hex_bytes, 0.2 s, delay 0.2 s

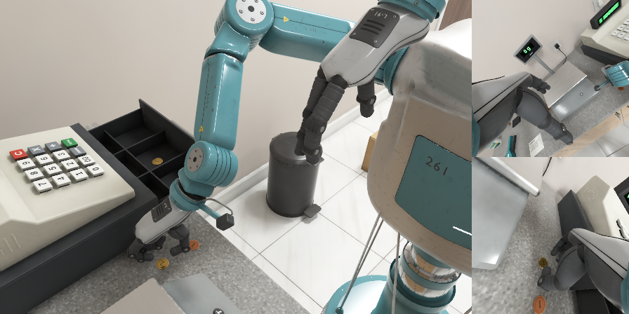R -137 636 460, -1 100 0, -96 0 -28, 17, tips 17 25 106, 17 69 107, 7 43 75. L 120 280 385, 0 100 0, 74 0 67, 96, tips 15 12 123, 21 -106 124, 4 -106 125. Camera 652, 0 65 76, 100 0 0

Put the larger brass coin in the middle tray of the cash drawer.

7FF800810800800800D21800800800800800800800800800800800800800800800000800800800800800800800800800
